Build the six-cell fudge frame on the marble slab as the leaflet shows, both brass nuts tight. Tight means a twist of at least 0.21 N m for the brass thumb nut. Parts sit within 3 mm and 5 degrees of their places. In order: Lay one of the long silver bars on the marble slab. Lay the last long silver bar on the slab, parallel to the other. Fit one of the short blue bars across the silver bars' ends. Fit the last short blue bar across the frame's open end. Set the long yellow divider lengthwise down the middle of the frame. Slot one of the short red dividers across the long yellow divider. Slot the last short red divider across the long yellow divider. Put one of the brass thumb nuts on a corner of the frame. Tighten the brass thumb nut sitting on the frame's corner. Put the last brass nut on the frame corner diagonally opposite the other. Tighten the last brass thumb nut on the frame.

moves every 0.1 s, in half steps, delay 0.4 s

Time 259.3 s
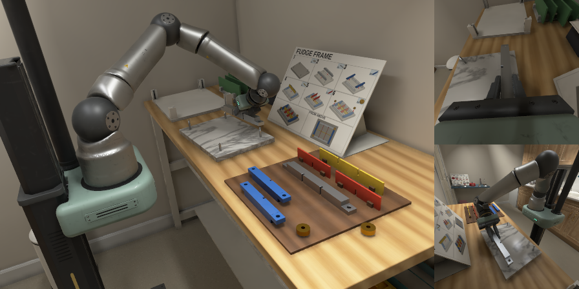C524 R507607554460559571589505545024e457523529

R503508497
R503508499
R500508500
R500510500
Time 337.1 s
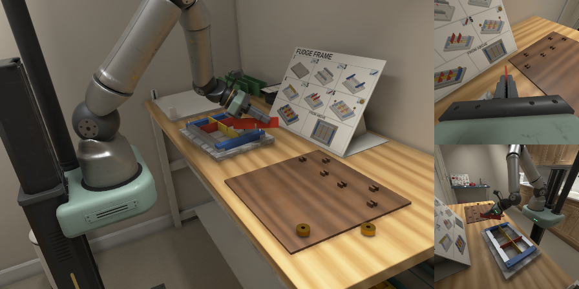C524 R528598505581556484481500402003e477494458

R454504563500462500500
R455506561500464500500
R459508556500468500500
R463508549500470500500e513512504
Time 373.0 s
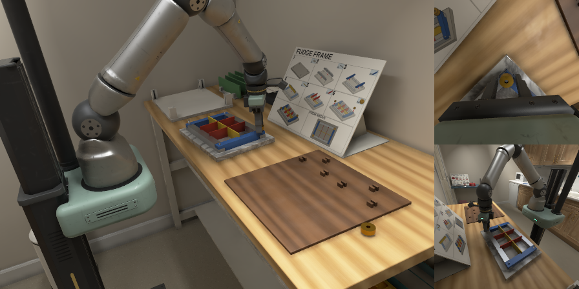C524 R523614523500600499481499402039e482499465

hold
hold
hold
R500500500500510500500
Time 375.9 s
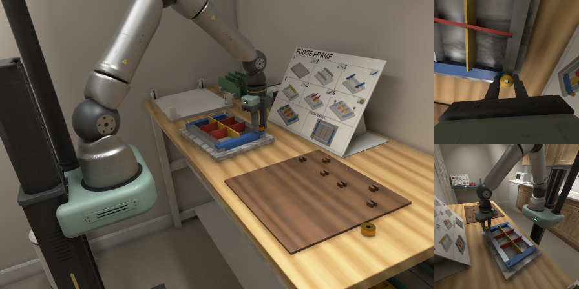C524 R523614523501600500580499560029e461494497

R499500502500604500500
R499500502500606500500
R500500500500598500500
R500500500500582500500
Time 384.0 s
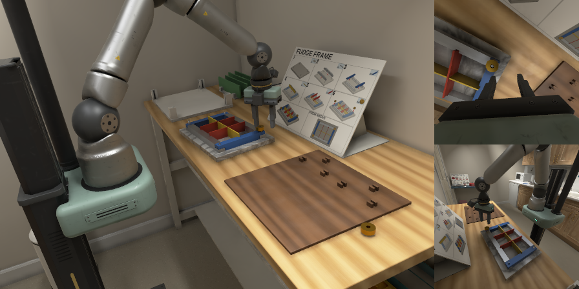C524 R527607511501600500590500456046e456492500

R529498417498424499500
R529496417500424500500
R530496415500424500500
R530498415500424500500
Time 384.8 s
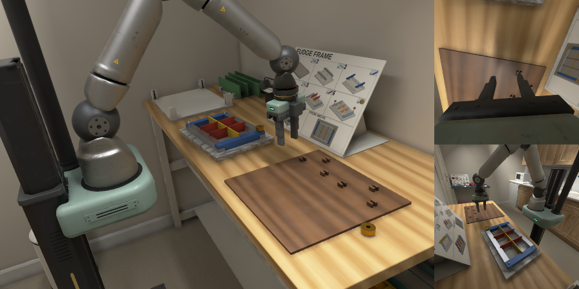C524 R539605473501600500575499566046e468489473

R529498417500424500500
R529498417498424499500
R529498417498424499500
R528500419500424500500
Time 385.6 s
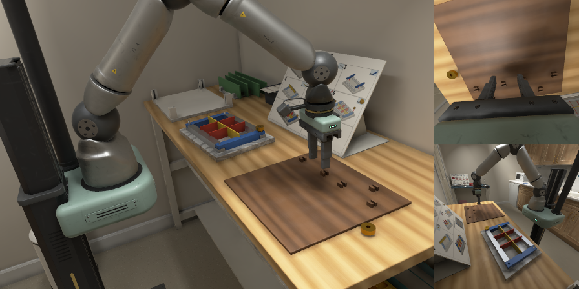C524 R551604436500600500467500594046e477494447

R529514417501424498500
R528520419501426498500
R525530428498436499500
R520540444498448499500
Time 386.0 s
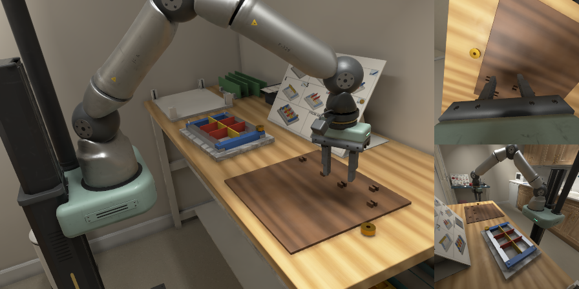C524 R557604417499600500420499560046e481500433

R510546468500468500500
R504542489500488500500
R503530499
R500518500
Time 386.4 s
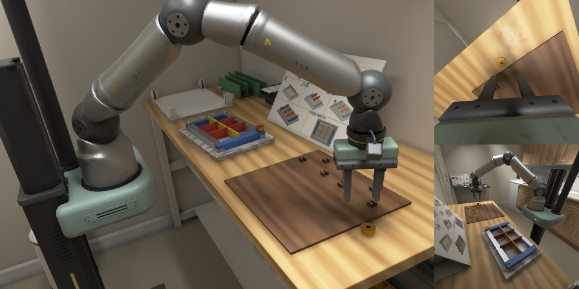C524 R562609399499600500400499509046e484510420

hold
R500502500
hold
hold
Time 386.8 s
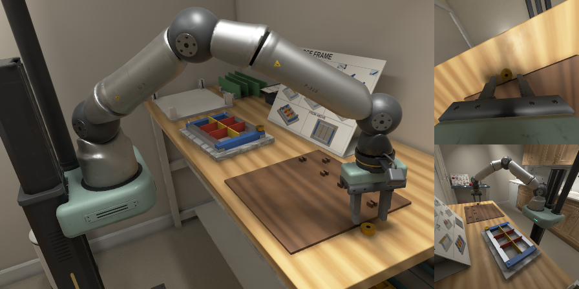C524 R564618395499600500400499494046e487517416

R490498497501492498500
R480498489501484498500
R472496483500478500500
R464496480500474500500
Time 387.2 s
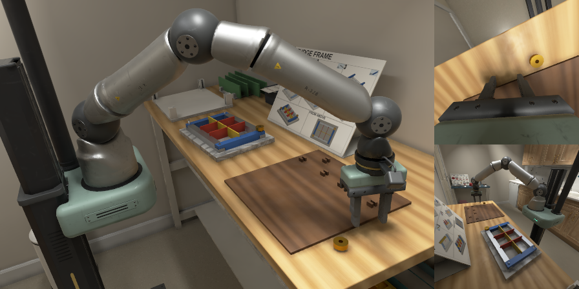C524 R564619395499600500400499494046e487518416

R459498478500468500500
R456500475500466500500
R461502479502470501500
R466502483500476500500
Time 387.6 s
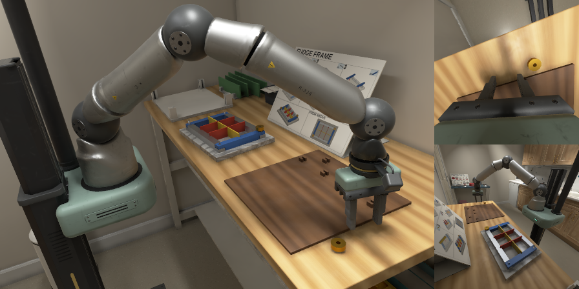C524 R560618392500600500401500484046e484515414

R476502488500482500500
R485502493500488500500
R491502495500494500500
R497500497
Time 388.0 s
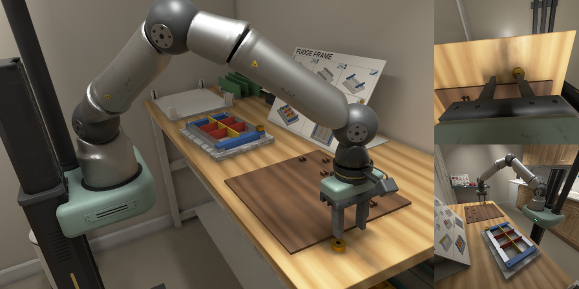C524 R551618388500600500408500461046e478510409

hold
hold
R494510498
R490520497
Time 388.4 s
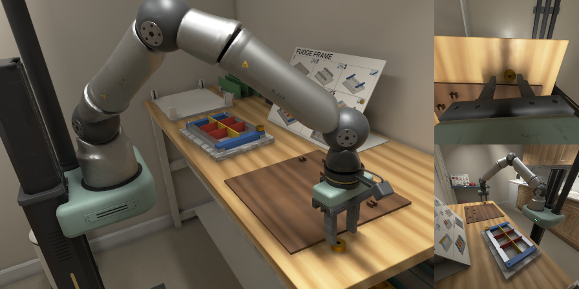C524 R547619386500600500413500452046e475509407

R492524498
R496524499
R498520499499500502500
R500512500
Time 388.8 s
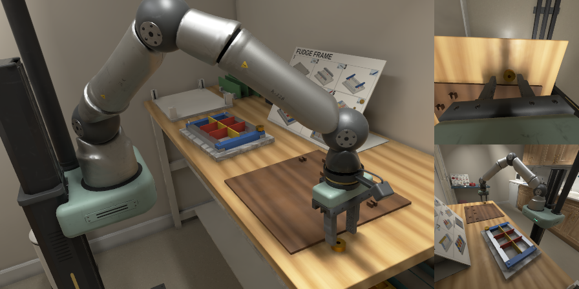C524 R546620386500600500413500452046e475509407

R502504501
R501502498500500500460
R500500500500500500460
R500500500500500500460
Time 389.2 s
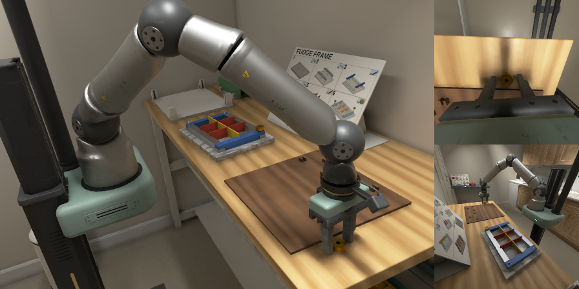C524 R545624385500600500412500452046e476511406

R500500500500500500490
R500496500500500500490
R500476500500500500490
R499454504
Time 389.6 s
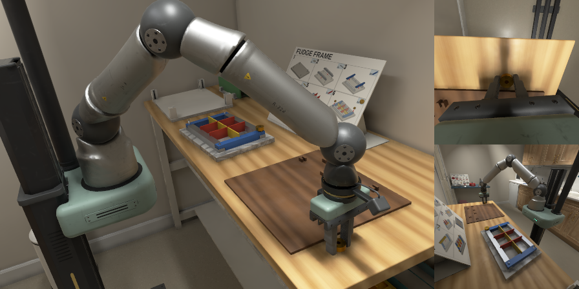C524 R545625385499600500413499452029e476512406

R491432516500496500500
R482422536500492500500
R463432568500484500500
R450454597500476500500
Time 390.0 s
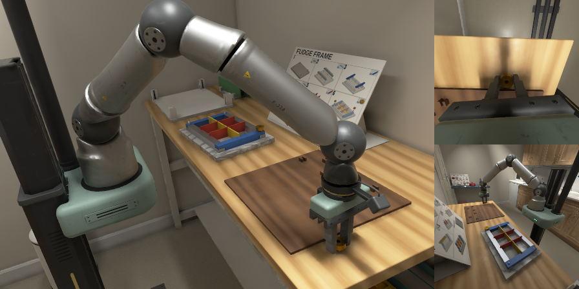C524 R545623385499600500413499452029e476511406

R441474611502472501500
R440486613502472501500
R440494615499472502500
R439498617499470502500
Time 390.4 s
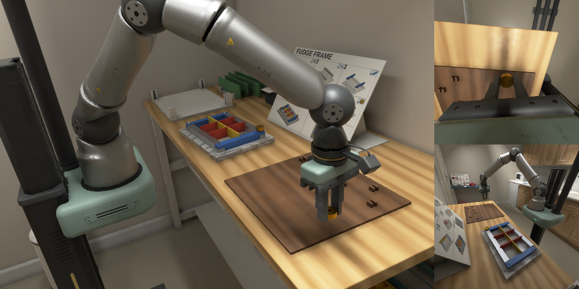C524 R541608394500600500416500446029e468499412

R440500615502472501500
R438500612502472501500
R440500615500472500500
R440500615500472500500
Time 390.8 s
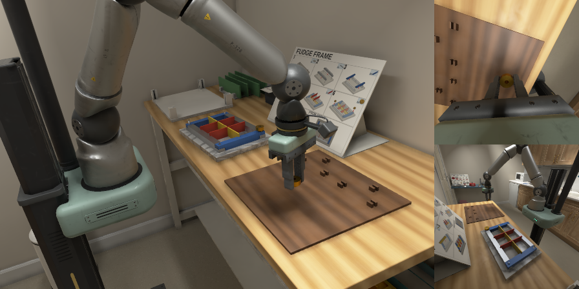C524 R528604419500600499430500429029e459487424

R440500615502472501500
R440500615501472503500
R440500615501470503500
R440500615500470500500
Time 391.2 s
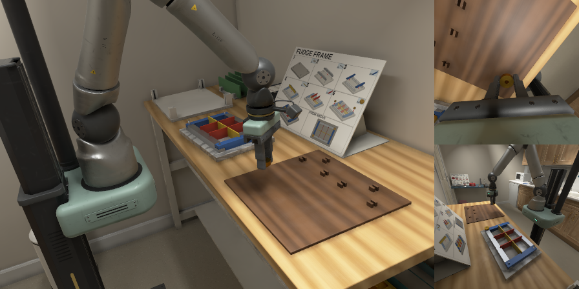C524 R514604449500600499449499414029e452479438

R440500613500472500500
R440500613502472501500
R440500615502472501500
R440500615502472501500
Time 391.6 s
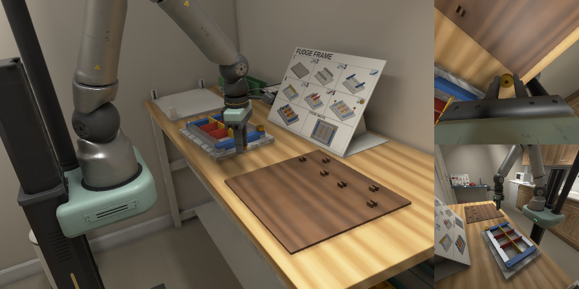C524 R503604472500600499467499405029e450477445

R440500615500472500500
R440500613500472500500
R440500615502472501500
R440500615502472501500
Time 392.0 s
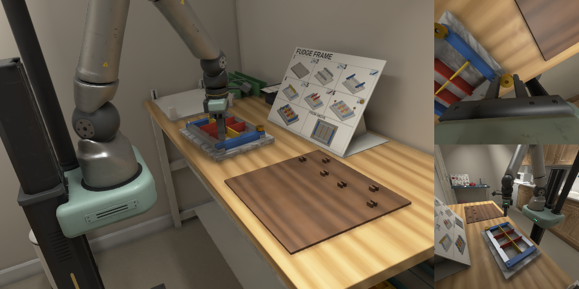C524 R490604497500600499489499401029e450476455

R440500615500472500500
R440502613500472500500
R446506600502474501500
R455508586502478501500
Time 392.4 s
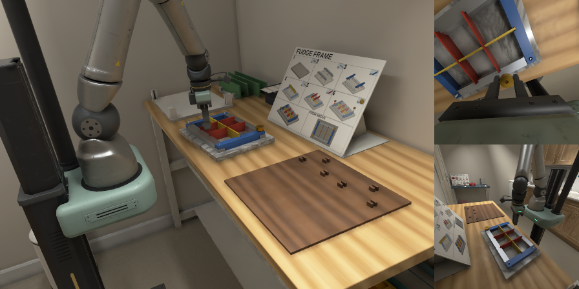C524 R477604523500600499511499401029e454479466

R465510569500484500500
R476512549500488500500
R485514527502492501500
R494514511
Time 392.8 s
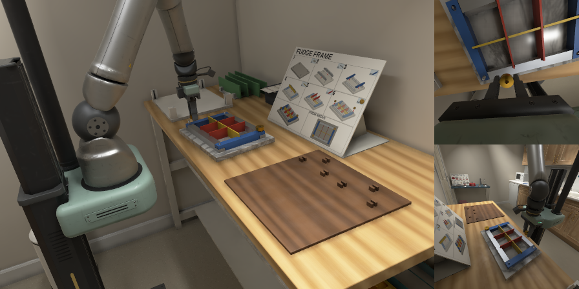C524 R465605548500600499532499405029e460486481

R499512504
hold
R500502500
hold
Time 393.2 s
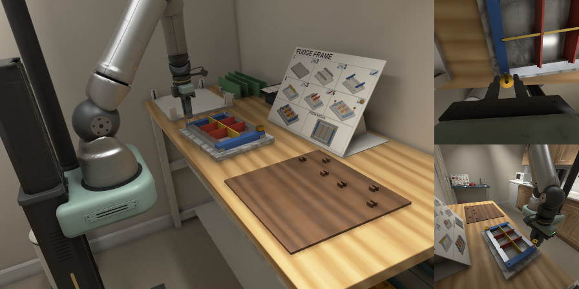C524 R459608560500600499541499409029e462491490

hold
hold
R501502498
R501504498
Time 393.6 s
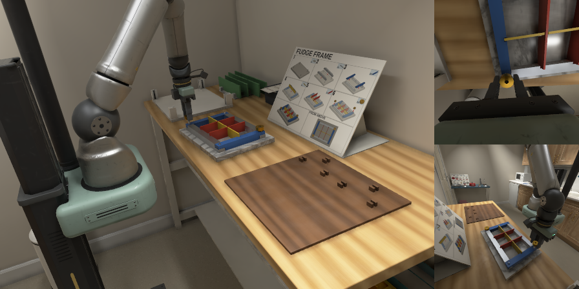C524 R459609560500600500541500409029e463492492

R500508500
R500510500
R500512500
R500510500
R500508500
R500506500500504500500
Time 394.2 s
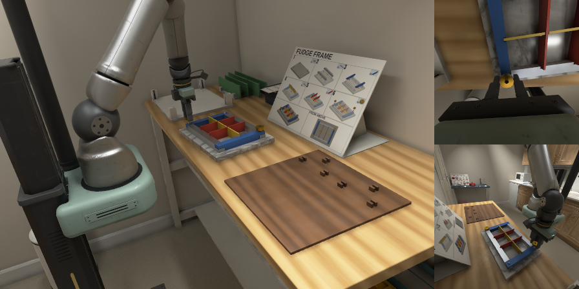C524 R459610560500600500541500409029e463492492

R500504500500526500500
R500502500500554500500
R500502500500580500500
R500502500500598500500
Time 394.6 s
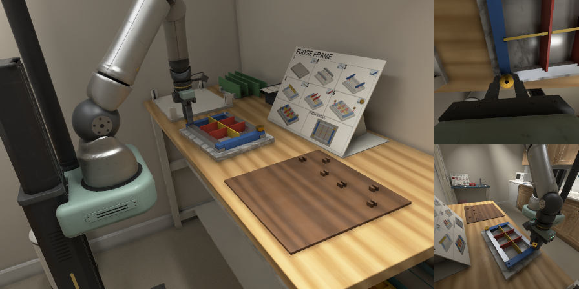C524 R459613560500600500541500409029e464493493

R500502500500606500500
R500502500500606500500
R500502500500606500500
R500502500500604500500
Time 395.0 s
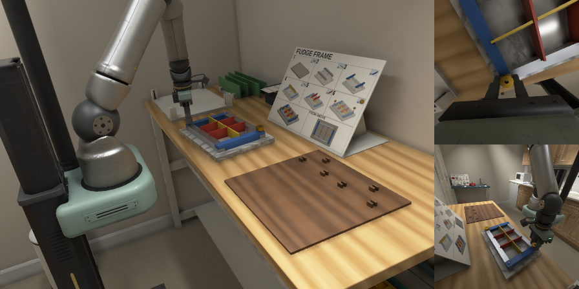C524 R459613560500600500505500400029e460492495

R500502500500604500500
R500502500500606500500
R500502500500606500500
R500502500500606500500
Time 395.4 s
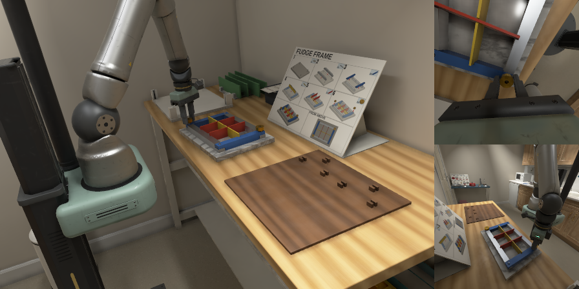C524 R459613560500600500431500428029e452489498

R500502500500606500500
R500502500500604500500
R502502501500604500500
R502502501500606500500
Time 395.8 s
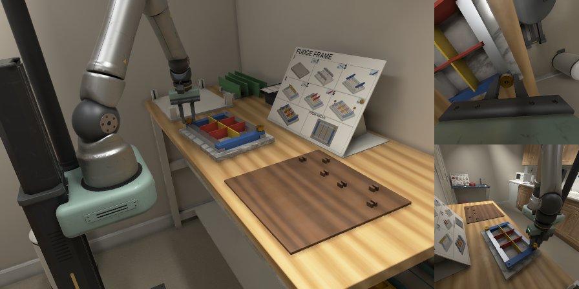C524 R459613560500600500400500500029e445487501

R502502501500606500500
R502502501500606500500
R502502501500604500500
R502502501500604500500
